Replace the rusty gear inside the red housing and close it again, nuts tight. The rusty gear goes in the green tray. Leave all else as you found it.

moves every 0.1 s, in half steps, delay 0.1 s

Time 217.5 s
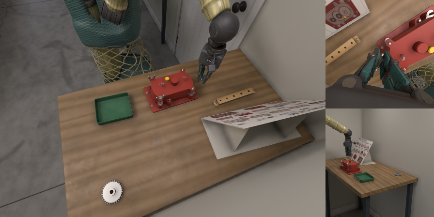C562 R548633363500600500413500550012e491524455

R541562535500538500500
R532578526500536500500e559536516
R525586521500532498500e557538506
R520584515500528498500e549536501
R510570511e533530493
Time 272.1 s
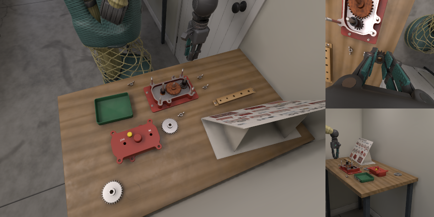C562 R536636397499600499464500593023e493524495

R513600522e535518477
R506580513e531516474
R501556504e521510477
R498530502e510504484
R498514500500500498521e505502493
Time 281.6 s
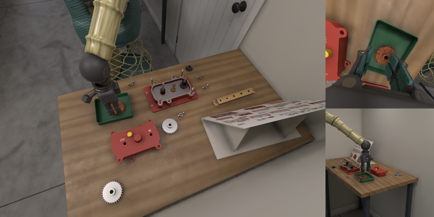C562 R450648329500600500462501592044e480528426

R509482390500494500500e486536425
R511494387500492500500e483544420
R511500386498492500500e481548418
R509502386498494498500e479552418
R509500388498494498500e477556418
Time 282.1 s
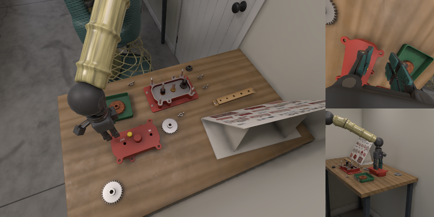C562 R453643299499600501456499590044e476539406

R511500389498494498500e475562419
R511500389498494500500e472570417
R511502389498494500500e468578416
R510508394498494498500e464588414
R509526406496494499500
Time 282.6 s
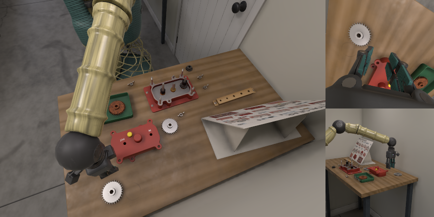C562 R455644268499600501451498587044e469556384

R508540424496494499500
R504534455496494499500
R502516484496494499500
R503492508496496499500
hold
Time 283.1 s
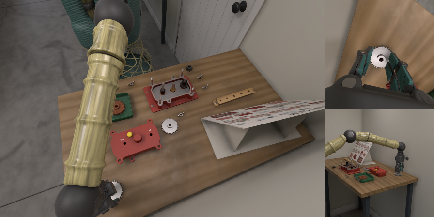C562 R456656246500600502446498584044e463570372

R506468531
hold
R478506558504504499500
hold
R496540559
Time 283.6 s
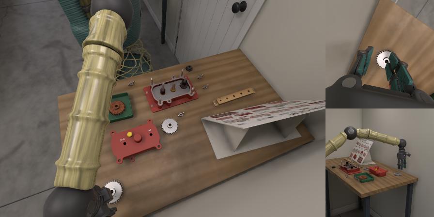C562 R455645240501600492444508583044e463560379

hold
hold
R489560534516504502500
R488552528518504502500
R501520520514502502500
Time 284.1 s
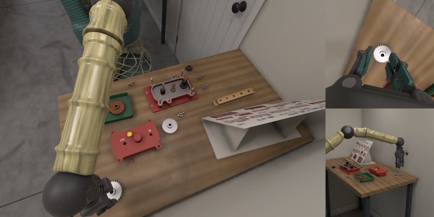C562 R456644247501600494445505583044e463562377

R511488519510500501500
R517458522506498501500
R517442534506498501500
R521436550506500501500
R527436565506500501500e508524487
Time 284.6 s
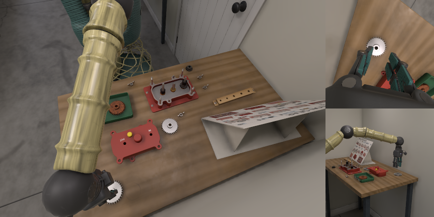C562 R457639255500600505446496584044e464557381

R533442576e517516494
R535454582e518512498
R534466586e518512496
R534478584e519516493
R535484582e519518491
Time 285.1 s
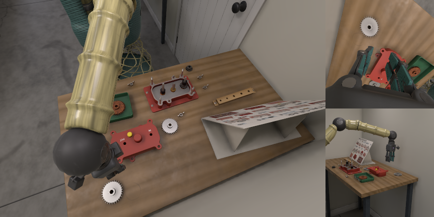C562 R465628275499600506446495584044e474542401

R535488578e519516491
R534492574e520512495
R534496572e518508502
R532500568e517504510
R529502565e519498522
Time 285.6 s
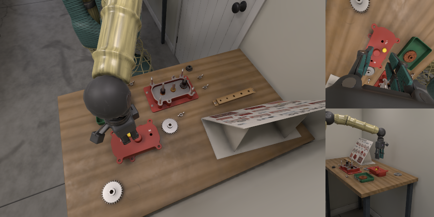C562 R473623297499600505445495584044e480535414

R529504563e521488535
R531506560e521480552
R530500571e521478564
R530482585e520476572
R531476591e518478574
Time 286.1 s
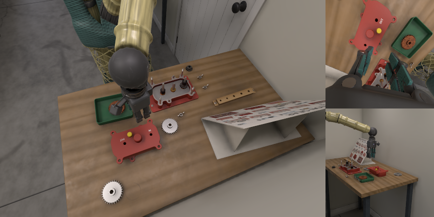C562 R482622317499600507445494584044e487529433

R531478593e517484568
R530482587e517488562
R528488575e514490555
R523496553e510492547
R517502538e507496539
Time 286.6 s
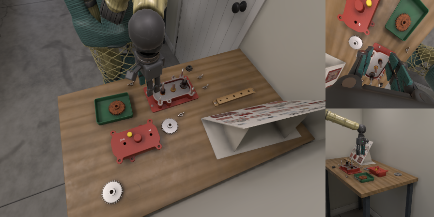C562 R490617340499600505445495584044e492525452

R511494533e504496528
R508490525e503496520
R502496512
hold
R500500500
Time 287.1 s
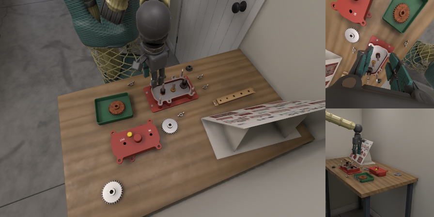C562 R493617346499600506445494584044e492524456

hold
hold
R504500501 B500500499
B501500497
R503498504 B501500495
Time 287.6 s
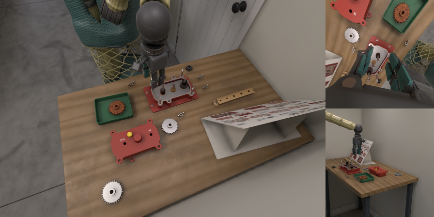C562 R493617346499600507446494584044e492524456

R505498505500498500500 B501500493
R507498507 B502500490
R513498508500498500500 B502500488
R519500509500496500500 B502500487
R522500513500494500500 B503500486
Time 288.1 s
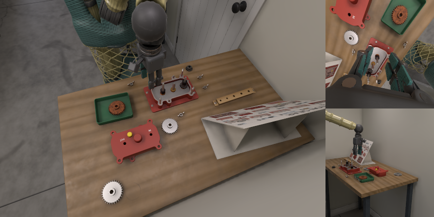C562 R490617344499600507447494585044e491524455

R526500517500494498500e510504515 B503500484
R530500516500494498500e512504516 B503500482
R533498518500494500500 B504500481
R537498519500494500500 B504500479
R541500523500494500500 B504500478
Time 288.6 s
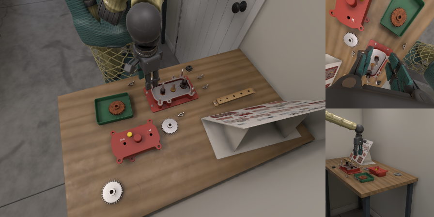C562 R487617344499600506448494585044e490525454

R541498523500492500500 B505500478
R548498524500492500500e515506524 B505500477
R552498525500492500500e519506524 B505500476
R550500525500490500500e517506524 B505500476
R550500525500490498500e513504524 B504500476
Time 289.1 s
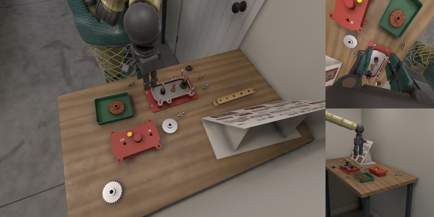C562 R486617343499600506449494586044e490526454

R552500527502490498500e513504524 B504500476
R554498527502490500500 B505500476
R556498527500492500500 B505500476
R554500525500492500500 B505500477
R550498525500490500500e516506526 B505500477
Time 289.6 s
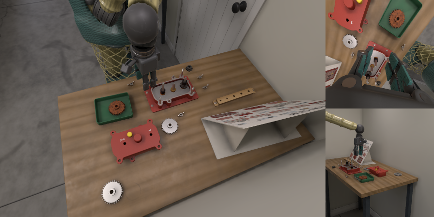C562 R486617343499600507449494586044e489527454

R552498525500490500500e518506528 B504500478
R552500525500492498500e516506526 B504500479
R550498523500492498500 B504500481
R547500522500492500500 B503500482
R547500522500492500500 B503500484
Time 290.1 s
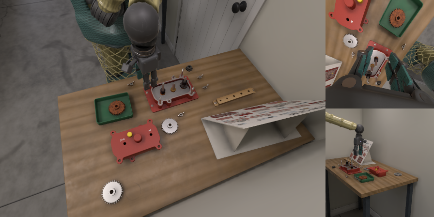C562 R487617343499600506448494585044e490529455

R543498520500492500500 B503500485
R539498519500494500500e512506516 B503500487
R535500517502494500500e512506514 B502500489
R530500514500494498500e510504513 B502500490
R526498513500496498500 B502500492
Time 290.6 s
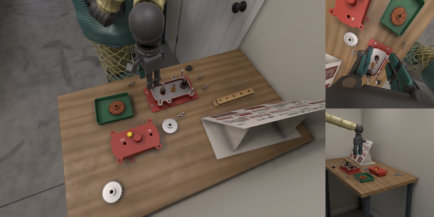C562 R489617344499600507447494585044e490530456

R524498511500496500500 B501500495
R521500509 B500500497
R515500506500498500500
R511498505
R510498503500498500500
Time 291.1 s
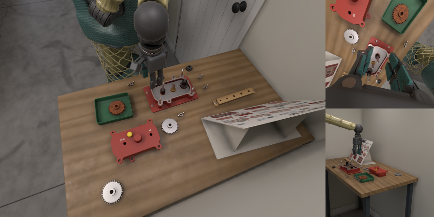C562 R492617346499600507446494584044e491530458

R508498503
hold
hold
hold
B501500495
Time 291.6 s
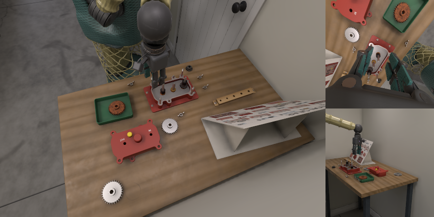C562 R493617346499600507445494583044e491530458

B503500482
B507500465
R496500499 B510500449
R496500499 B511499440
B511499438
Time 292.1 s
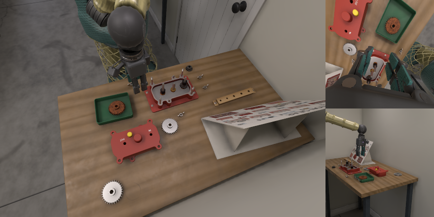C562 R474617338499600507455494589044e486530451

R498498500 B511499443
B509500454
R504500501 B506500470
hold
R506498503
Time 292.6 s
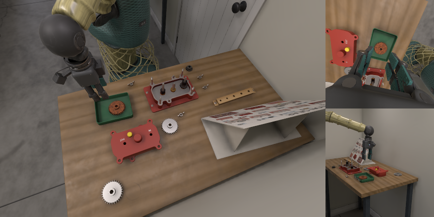C562 R444617330501600507471494595044e474530438

hold
hold
hold
hold
R503502492498496500500
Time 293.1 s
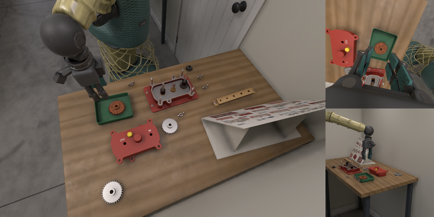C562 R445617330501600507471494595044e474530438

R503506479496494501500
R505514461496494501500
R509520444496492501500e496514454
R512526424496492501500e495524436
R514530409494492499500e492530424
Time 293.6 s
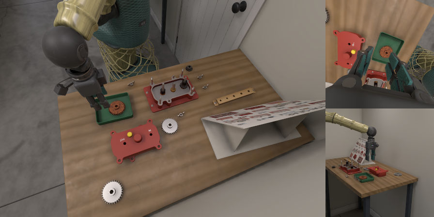C562 R447620320500600504465496594044e473532432

R515534401494492499500e489536419
R514534397494494501500e486542415
R514536395496494501500e484546411
R514536395498492498500e482552410
R514536397498492498500
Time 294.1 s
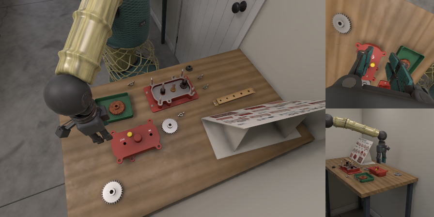C562 R451630290500600501458499591044e469546404

R514536397498494500500
R514536399498494500500e474568413
R515540401498492498500e474574415
R514544407498492498500e473576421
R511542418498492498500e470574427
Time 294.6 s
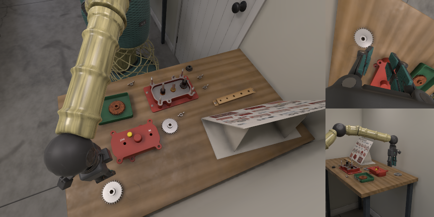C562 R455639265500600501452499588044e463561385

R511536430498492498500
R508530442498492498500
R507520461498494498500
R505512477498494498500
R503504492
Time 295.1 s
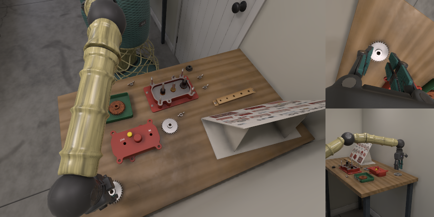C562 R457648249500600501447499585044e456578369

R500500498498498500500
hold
R500498502
hold
R503508504
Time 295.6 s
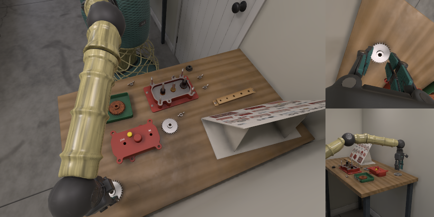C562 R457649248500600500445500584044e455580368

R505522505
R505536505
R503542506
R501538504500498500500e512512500
R500526502e510512499
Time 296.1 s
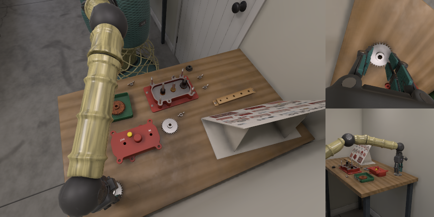C562 R458658249500600500445500584044e457582368

R502512502
hold
R502498502
R500498502500500500460
R498500502500500500460
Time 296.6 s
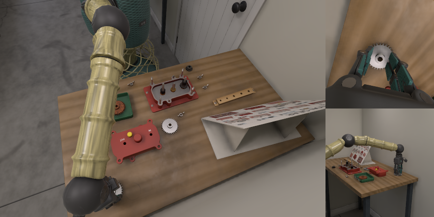C562 R458660249500600500445500583041e458583368

R498498500500500500460
hold
hold
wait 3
Re492494501
Re476484499
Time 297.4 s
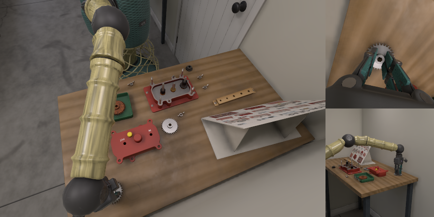C562 R458660249500600500445500583023e458583367

Re463478497
R502498502e457476496
Re455478494
Re455480494
Re455484494
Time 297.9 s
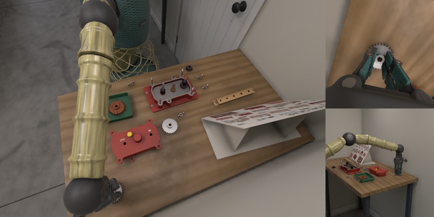C562 R458660249500600500445500583023e446577366

Re453486492
Re451488493
Re450492491
Re451496493
Re450498491
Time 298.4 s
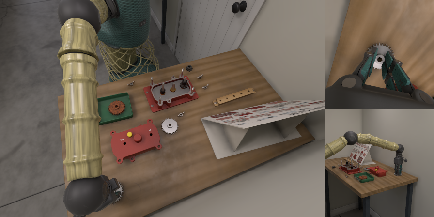C562 R458660249499600500445500583023e434574363

Re450500491
R498498500e452504490
Re452508490
Re452510488
Re454512488
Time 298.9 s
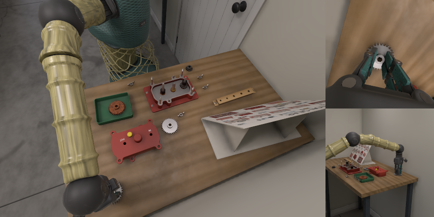C562 R458660249499600500445500583023e421576360

Re454514490
Re456516490
R502500502500502498500e458518490
Re458520490
Re458524488
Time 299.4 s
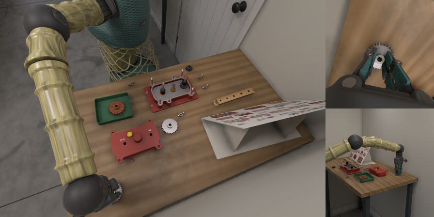C562 R458660249500600500445500584023e410580357

R500500502e460526487
Re462528489
Re464530489
Re468532488
Re470532490
